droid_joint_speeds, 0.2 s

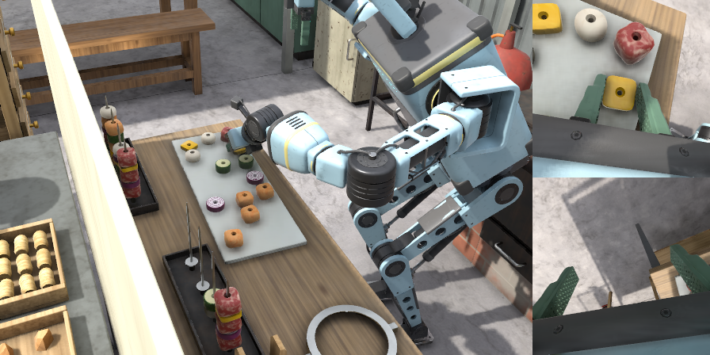R joints 152 53 -75 122 -55 110 -102, 363 -231 236, 0 0 -100, 0 100 0, 110. L joints 120 35 -90 99 -86 44 -11, 583 15 33, 22 -67 -71, -95 -32 0, 37. Torso joints 280. Base. Camera 771 1260 848, -17 -79 -59, -98 20 2

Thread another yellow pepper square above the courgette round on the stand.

[0.00, 0.00, 0.00, 0.00, 0.00, 0.00, 0.00, 0.00, 0.19, 0.07, 0.11, 0.08, 0.08, 0.18, 0.16, 0.68, 0.000, 0.000, 0.000, 0.00]
